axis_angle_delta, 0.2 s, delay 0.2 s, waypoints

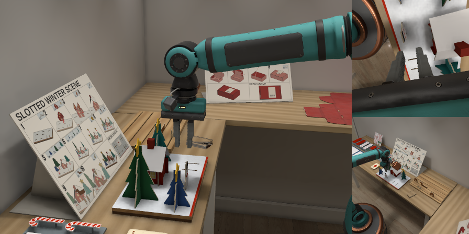R 498 66 142, 0 0 -100, 97 25 0, 22. Base. Camera 104 933 548, 41 -85 -33, -90 -43 0

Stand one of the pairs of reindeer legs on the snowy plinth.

position: 7.1 -7.4 4.6; rotation: -0.89 0.45 -0.04 0.6
base: 0.0 0.0 0.0
